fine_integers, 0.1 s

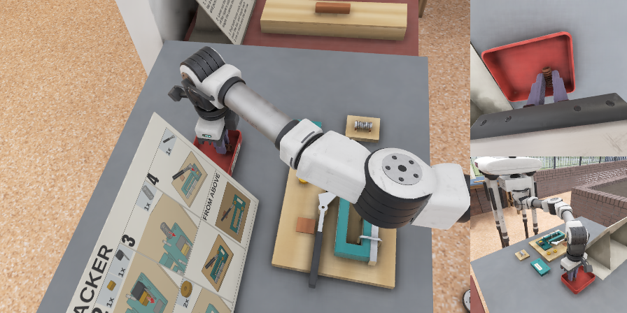R 922 -52 28, 1 0 -100, 10 -100 0, 15. Base. Camera 639 393 741, 28 -49 -83, -94 -33 -13
92181,-5151,2803,-31341,-1551,-86,1466,0,0,0

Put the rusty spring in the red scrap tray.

92216,-5160,2278,-31336,-1555,-103,2966,-1,-1,0
